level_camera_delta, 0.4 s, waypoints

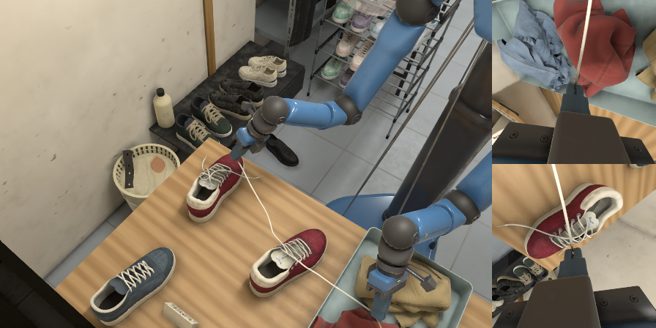R -14 1037 788, -48 88 -2, -72 -41 -56, 2. L 340 1038 314, -8 83 -55, 76 41 50, 1. Base. Camera 2039, 1 81 59, 100 -2 0

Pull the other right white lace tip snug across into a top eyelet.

R493497500501498501499 L504500495500500500499 B500500500
